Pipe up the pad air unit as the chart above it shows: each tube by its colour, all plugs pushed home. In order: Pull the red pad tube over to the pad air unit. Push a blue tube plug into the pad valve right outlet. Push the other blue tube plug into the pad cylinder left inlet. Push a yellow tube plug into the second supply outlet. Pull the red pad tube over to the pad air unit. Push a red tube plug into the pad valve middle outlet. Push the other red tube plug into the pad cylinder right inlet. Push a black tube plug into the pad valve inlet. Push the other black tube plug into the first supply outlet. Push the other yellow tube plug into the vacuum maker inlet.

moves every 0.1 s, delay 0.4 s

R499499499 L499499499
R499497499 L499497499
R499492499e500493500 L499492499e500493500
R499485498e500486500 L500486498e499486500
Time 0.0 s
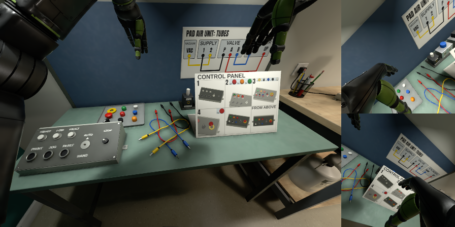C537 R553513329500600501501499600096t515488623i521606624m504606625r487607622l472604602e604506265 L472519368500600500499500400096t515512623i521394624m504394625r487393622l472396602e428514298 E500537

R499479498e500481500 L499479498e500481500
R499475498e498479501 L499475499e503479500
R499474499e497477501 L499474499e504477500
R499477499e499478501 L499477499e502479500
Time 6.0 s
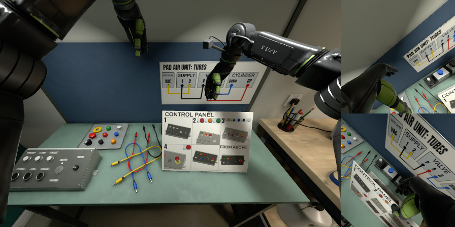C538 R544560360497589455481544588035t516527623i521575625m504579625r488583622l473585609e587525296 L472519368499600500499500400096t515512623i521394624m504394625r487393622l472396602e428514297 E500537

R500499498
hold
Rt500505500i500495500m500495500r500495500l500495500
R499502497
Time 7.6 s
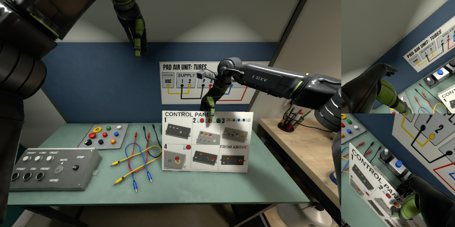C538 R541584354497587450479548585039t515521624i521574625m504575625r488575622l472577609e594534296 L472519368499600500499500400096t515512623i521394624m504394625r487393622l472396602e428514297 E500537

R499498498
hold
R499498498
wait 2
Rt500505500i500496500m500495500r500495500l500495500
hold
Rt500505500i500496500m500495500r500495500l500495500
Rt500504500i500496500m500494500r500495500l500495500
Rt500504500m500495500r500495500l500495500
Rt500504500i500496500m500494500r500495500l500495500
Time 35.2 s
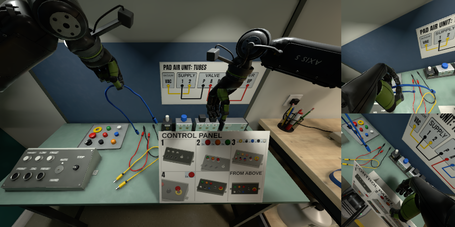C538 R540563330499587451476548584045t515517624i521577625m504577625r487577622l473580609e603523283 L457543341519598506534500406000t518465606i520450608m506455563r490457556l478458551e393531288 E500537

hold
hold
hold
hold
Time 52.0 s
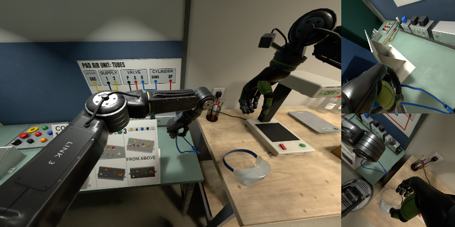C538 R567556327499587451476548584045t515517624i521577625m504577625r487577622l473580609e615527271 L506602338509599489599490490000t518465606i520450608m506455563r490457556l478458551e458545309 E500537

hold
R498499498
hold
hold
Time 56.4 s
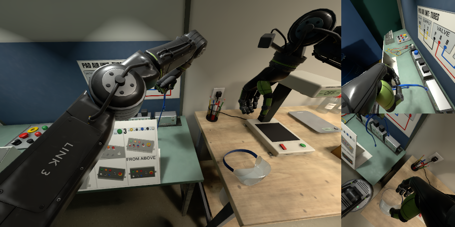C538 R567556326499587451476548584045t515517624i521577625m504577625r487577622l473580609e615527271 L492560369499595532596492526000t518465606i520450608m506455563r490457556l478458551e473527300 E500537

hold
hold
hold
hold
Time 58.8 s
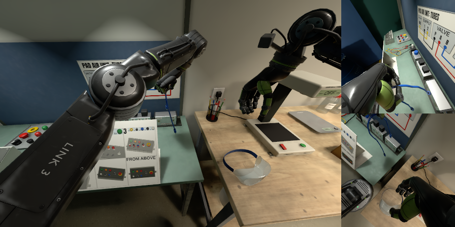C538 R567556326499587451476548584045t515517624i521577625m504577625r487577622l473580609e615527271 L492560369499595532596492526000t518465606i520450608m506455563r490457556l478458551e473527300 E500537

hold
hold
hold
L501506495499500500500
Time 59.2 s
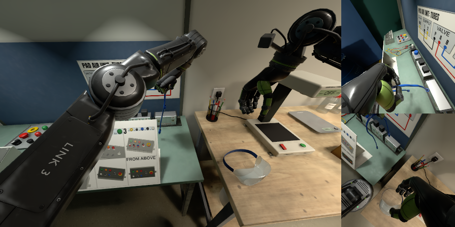C538 R567556326499587451476548584045t515517624i521577625m504577625r488577622l473580609e615527271 L492560369499595532596492526000t518465606i520450608m506455563r490457556l478458551e473527300 E500537

L503513491498500500500
L507523487497500499500
L510531483496500498500
L512537481495501498500
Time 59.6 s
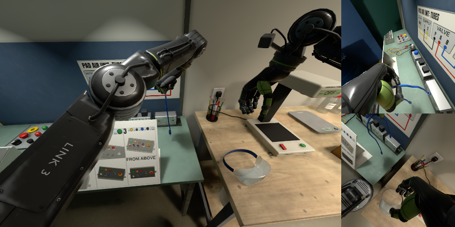C538 R567556326499587451476548584045t515517624i521577625m504577625r487577622l473580609e615527271 L492560369499595532596492526000t518465606i520450608m506455563r490457556l478458551e473527300 E500537

L512540480494501499500
L512540480494500499500
L512541481494500498500e499526508
L510541481493501497500e497528508
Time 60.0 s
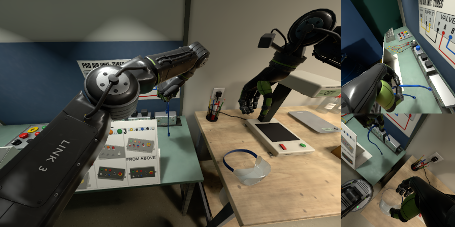C538 R567556326499587451476548584045t515517624i521577625m504577625r488577622l473580609e615527271 L496570364500596528596492527000t518465606i520450608m506455563r490457556l478458551e469528302 E500537

L507542481492501497500e496531507
L505542480492501497500
L504542480491501496500
L504542480491501496500
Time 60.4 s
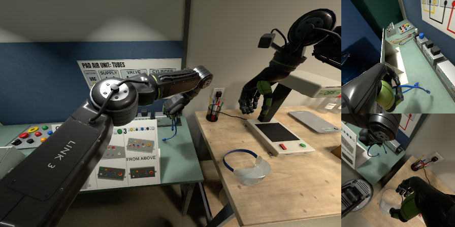C538 R567556326499587451476548584045t515517624i521577625m504577625r487577622l473580609e615527271 L502588356503598519596492527000t518465606i520450608m506455563r490457556l478458551e467537306 E500537

L503542480492501497500
L502542481494500499500
L501542483497500501500
L501541483498500502500e505535496
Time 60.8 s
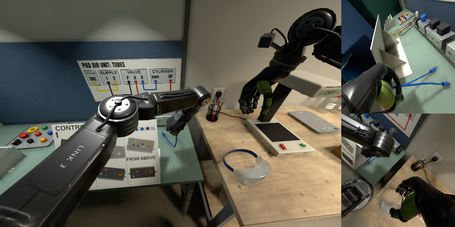C538 R567556326499587451476548584045t515517624i521577625m504577625r488577622l473580609e615527271 L505607347508599507596491526000t518465606i520450608m506455563r490457556l478458551e464549309 E500537

L500538484499500502500e505536495
L500529488500500502500
L500519492
L499508496
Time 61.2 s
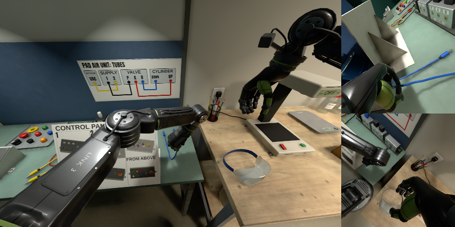C538 R567556326499587451476548584045t515517624i521577625m504577625r487577622l473580609e615527271 L507627339509600498596492526000t518465606i520450608m506455563r490457556l478458551e464561309 E500537

hold
hold
hold
hold
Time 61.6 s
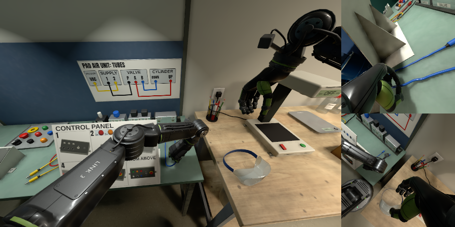C538 R567556327499587451476548584045t515517624i521577625m504577625r488577622l473580609e615527271 L507641334506600497596495526000t518465606i520450608m506455563r490457556l478458551e465573307 E500537

L499498500
L500497500
hold
hold
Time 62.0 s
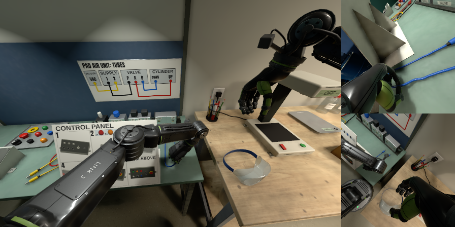C538 R567556327499587451476548584045t515517624i521577625m504577625r488577622l473580609e615527271 L507641334506600497596495526000t518465606i520450608m506455563r490457556l478458551e465573307 E500537

hold
Lt501493497i501506496m500500501r500500501l500500501
Lt500501499i499495499m500501505r500501502l500500503
Lt499508500i497483500m500502508r500502505l500501505
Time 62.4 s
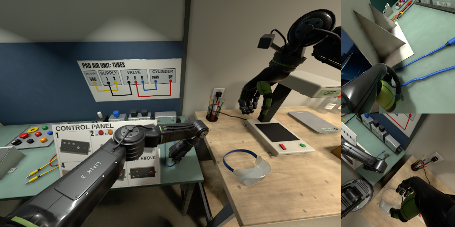C538 R567556327499587451476548584045t515517624i521577625m504577625r487577622l473580609e615527271 L507641334506600497596495526000t518465606i520450608m506455563r490457556l478458551e466573307 E500537

Lt500511501i498481500m500501506r500503508l501502504
Lt500511502i498483501r500502507l501501503
Lt500506500i499492500m500499505l500500502
Lr500500502l500500502
hold
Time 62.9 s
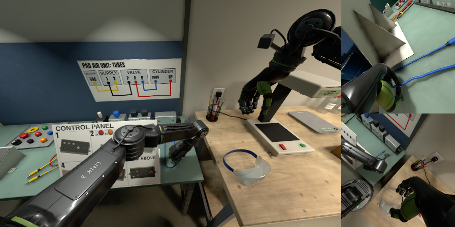C538 R567556327499587451476548584045t515517624i521577625m504577625r487577622l473580609e615527271 L507641334506600497596495526002t517467606i519444607m507456567r490458558l478459553e466573307 E500537

Lm500500501r500500501
Ll500500501
hold
hold
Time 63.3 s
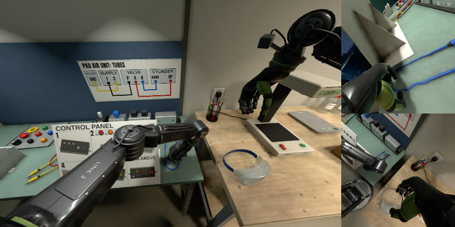C538 R567556327499587451476548584045t515517624i521577625m504577625r488577622l473580609e615527271 L507641334506600497596495526021t517478607i517428608m507456573r490460565l478460557e466573307 E500537

Ll501501501
Le503494500
Le505489501
L499497499
L499493499
L498487499e500490501
L498477499e501481503
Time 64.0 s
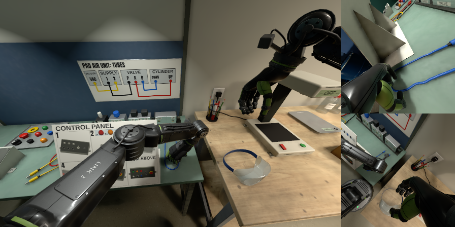C538 R567556327499587451476548584045t515517624i521577625m504577625r488577622l473580609e615527271 L507641334506600497596495526021t517478606i517428607m506456574r490460566l478460559e466572307 E500537

L499466499e501465502
Re500500500 L499457498e503458500
L499456499e501464499
L499466498e499477498
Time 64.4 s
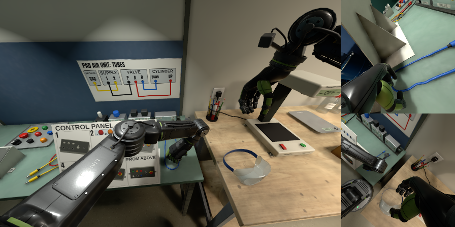C538 R567556327499587451476548584045t515517624i521577625m504577625r488577622l473580609e615527271 L507638334506600497596495526021t517478606i517428607m506456574r490460566l479461559e466568308 E500537

L499477499
L499490499
L499497499
hold
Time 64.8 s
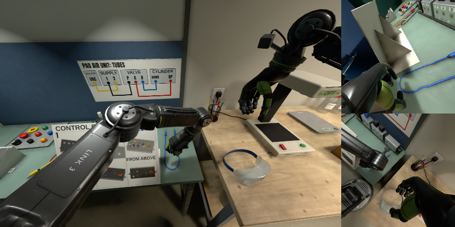C538 R567556326499587450476548584045t515517624i521577625m504577625r487577622l473580609e615527271 L507622334506600497596495526021t517478606i517428607m506456574r490460566l479461559e465551309 E500537

hold
Ri500501501
Rt500495501i499507502m500492496r500497499l500499500
Rt500485501i497517501m500475482r501479490l502488498
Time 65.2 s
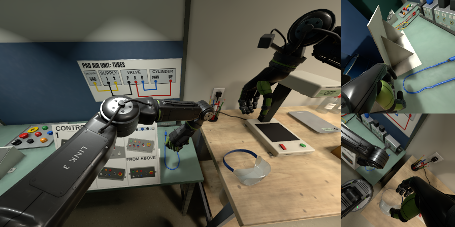C538 R567556327499587451476548584045t515517624i521577625m504577625r487577622l473580609e615527271 L507616334506600497596495527021t517478606i517428607m506456574r490460566l479461559e465548308 E500537

Rt500477499i495521499m501471466r502465470l505469487
Rt500477498i495521497m502477456r502468453l506461466
Rm502490471r502484460l504474456
Rm501499486l501490467
Rm500500495l500500484
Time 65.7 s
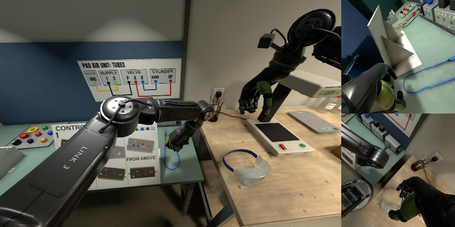C538 R567556327499587451476548584052t515507626i519589627m504559614r488564616l474572608e615527271 L507616334506600497596495526021t517478606i517428607m506456574r490460566l479461559e465548308 E500537

Rt500499500r500501495
Rl501501497
hold
L498496499
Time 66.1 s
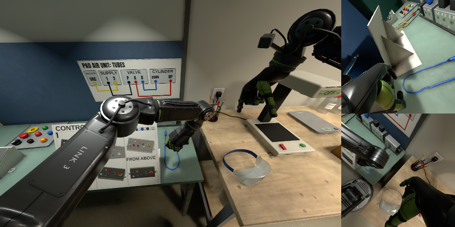C538 R567556327499587451476548584071t515489623i515605624m506544578r490539571l479538565e615527271 L507616334506600497596495526021t517478606i517428607m506456574r490460566l479461559e465548308 E500537

L498487499
L498475499
L495461499
L488453498500503500500
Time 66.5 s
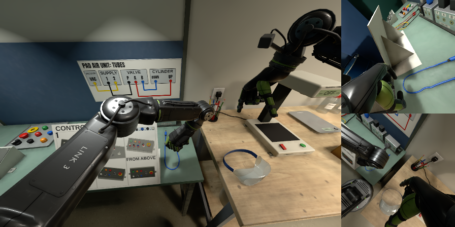C538 R567556327499587451476548584072t515488623i515606624m506544575r490540566l479539560e615527271 L507616334506600497596495526021t517478606i517428607m506456574r490460566l479461559e465548308 E500537

L476454498502511501500
L465459498504517501500
L455464498505521501500e456454488
L448467498505524501500e454442476
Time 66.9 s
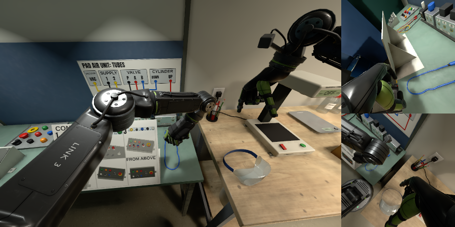C538 R567556326499587451476548584072t515488623i515606624m506544575r490540566l479539559e615527271 L506603334506600497596495526021t517478606i517428607m506456574r490460566l479461559e463542308 E500537

L447468497505524501500e452448470
L447468497505524500500e448457465
L447468497505524499500e442470464
L447469498505523499500e436487464
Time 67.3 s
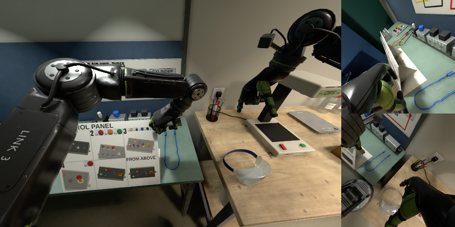C538 R567556326499587450476548584072t515488623i515606624m506544575r490540566l479539559e615527271 L490586334505600502600495498021t517478606i517428607m506456574r490460566l479461559e447526305 E500537

L446470499506523499500e432499462
L447470498505524498500e432510459
L447469498505524498500e432524459
L447469498505523497500
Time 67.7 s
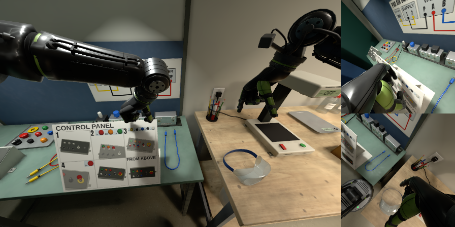C537 R567556327499587451476548585072t515488623i515606624m506544575r490540566l479539559e615527271 L467572334508599508592496461021t517478606i517428607m506456574r490460566l479461559e423506290 E500537

L447469498504523497500
L448470498504524497500
L450472499504523496500
L456475499503520496500
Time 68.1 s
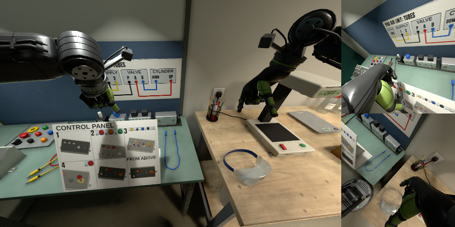C537 R567556327499587451476548584072t515488623i515606624m506544575r490540566l479539559e615527271 L444559334515598512572498431021t517478606i517428607m506456574r490460566l479461559e393511272 E500537

L469481498502514498500
L482488499502509499500
L493494499
L499498499500501500500
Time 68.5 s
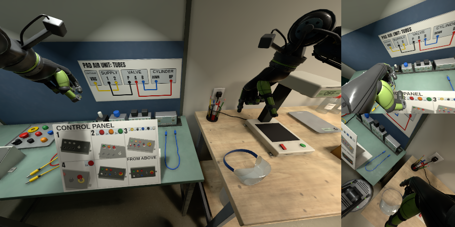C537 R567556327499587451476548585072t515488623i515606624m506544575r490540566l479539559e616527272 L422546334525596511544499410021t517478606i517428607m506456574r490460566l479461559e373528256 E500537

R501499499
hold
L501499498
hold
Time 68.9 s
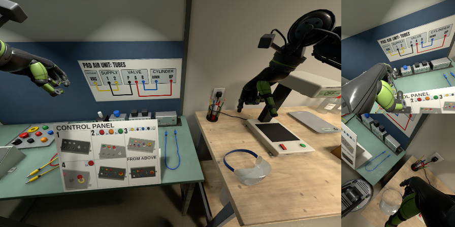C537 R567556327499587451476548584072t515488623i515606624m506544575r490540566l479539559e616527272 L415542334528596510533500406021t517478606i517428607m506456574r490460566l479461559e370534251 E500537

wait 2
B501501502
B506505510
B513512524
B521519540
B527526552
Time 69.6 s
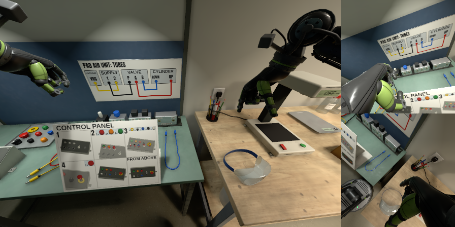C537 R568556327499587451476548584072t515488623i515606624m506544575r490540566l479539559e615527272 L415542334528596510533500406021t517478606i517428607m506456574r490460566l479461559e370534251 E500537

B532532562
B535535568
B536536570
B535535569
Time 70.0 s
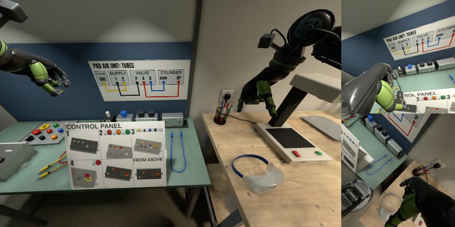C537 R567556327499587451476547585072t515488623i515606624m506544575r490540566l479539559e613527274 L414541334527596510533500406021t517478606i517428607m506456574r490460566l479461559e368534253 E500537

B533532565
B529528557
B523523545
B516515531
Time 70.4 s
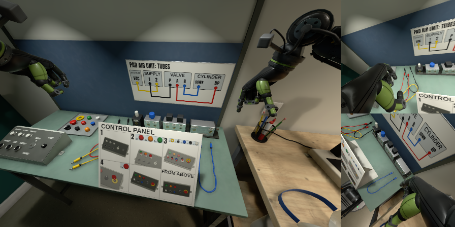C538 R567556327500587450476548584072t515488623i515606624m506544575r490540566l479539559e615527271 L415542334528596509533499406021t517478606i517428607m506456574r490460566l479461559e370534251 E500537

B509508516
hold
hold
hold
